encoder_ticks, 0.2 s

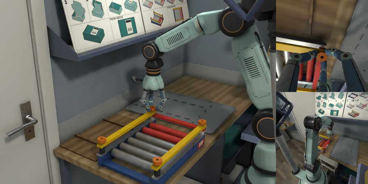R joints 6 8 102 2 59 112, 436 -46 958, 1 0 -100, -49 -87 -1, 24, tips 0 -20 146, 20 6 146, -13 14 145. Torso joints 166. Base. Camera -49 1118 1527, 40 -84 -37, -90 -43 -1
2118,2139,3205,2066,2719,3327,24,0,-20,146,20,6,146,-13,14,145,166,0,0,2048

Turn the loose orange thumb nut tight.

2117,2138,3205,2065,2720,3334,10,0,-17,144,15,6,144,-11,10,143,166,0,0,2048
